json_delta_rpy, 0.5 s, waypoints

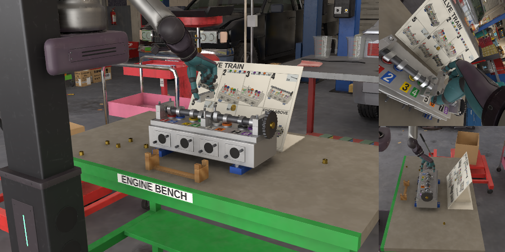R 458 -109 209, 0 -24 -97, 100 0 0, 52, tips 15 1 125, 15 92 126, 7 45 63, -10 43 56, -22 42 51. Base. Camera -714 -904 499, 78 57 -27, 58 -81 -3

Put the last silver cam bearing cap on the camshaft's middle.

{"arm": {"position": {"x": -0.9, "y": -15.1, "z": -6.4}, "rotation": {"roll": -0.1, "pitch": 0.0, "yaw": -0.5}, "grip": 0.38, "thumb": {"thumb_x": -1.0, "thumb_y": 11.0, "thumb_z": 1.0}, "index": {"index_x": 0.4, "index_y": -10.3, "index_z": 0.5}, "middle": {"middle_x": 0.0, "middle_y": 0.0, "middle_z": -0.1}, "ring": {"ring_x": -0.1, "ring_y": 0.3, "ring_z": -0.2}, "little": {"little_x": 0.7, "little_y": -0.8, "little_z": 0.8}}, "base": {"forward": -0.2, "left": 0.0, "turn_left": 0.0}}
